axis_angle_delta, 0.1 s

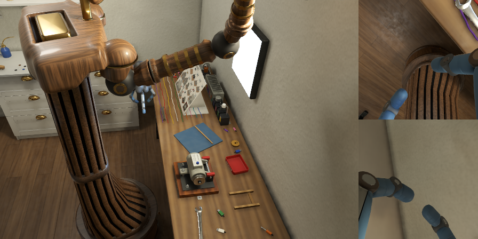R 484 -839 2135, 42 -81 41, 91 41 -10, 25, tips 0 -22 163, 144 0 160, 0 22 163, -146 -1 157. L 374 355 911, 0 0 -100, 95 -30 0, 60, tips 0 40 171, 146 0 157, 0 -39 171, -144 0 160. Base. Camera -172 -1262 2166, 36 68 -64, 89 -45 2

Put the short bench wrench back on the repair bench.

done
